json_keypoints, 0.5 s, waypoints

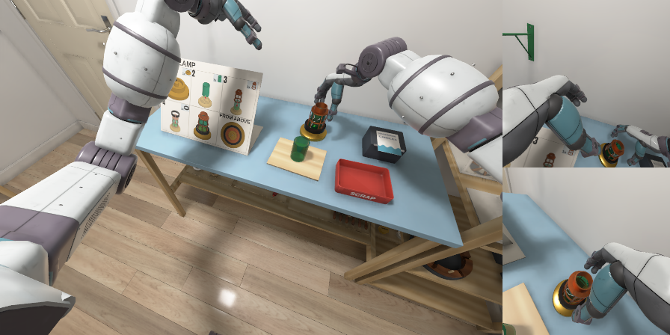R 917 -73 134, -8 11 -99, 93 36 -3, 97, tips 21 -1 153, 34 117 155, 9 117 154. L 850 195 372, 23 -73 -64, -95 -31 0, 99, tips 21 2 153, 30 -118 155, 6 -118 154. Base. Camera 214 21 569, 60 18 -78, 28 -96 0
{"right": {"points": [926.9, -86.5, 252.7, 862.9, -94.3, 135.8, 971.9, -52.2, 131.8], "thumb": [20.8, -0.7, 153.0], "index": [34.2, 116.5, 154.6], "middle": [9.3, 116.7, 154.4]}, "left": {"points": [821.9, 281.9, 449.2, 793.5, 176.1, 372.2, 906.6, 212.9, 371.8], "thumb": [21.4, 1.7, 153.3], "index": [29.8, -117.6, 154.8], "middle": [5.9, -117.7, 154.4]}, "base": [0.0, 0.0, 0.000]}

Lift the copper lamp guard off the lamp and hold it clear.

{"right": {"points": [918.0, -66.3, 263.6, 859.7, -77.7, 144.0, 971.0, -41.5, 143.6], "thumb": [20.9, -1.0, 153.0], "middle": [9.3, 117.5, 154.2]}, "left": {"points": [822.1, 282.3, 449.0, 793.8, 176.6, 371.9, 906.7, 213.3, 371.5], "thumb": [21.7, 1.5, 153.2], "middle": [5.9, -116.9, 154.4]}, "base": [0.2, 0.0, 0.000]}
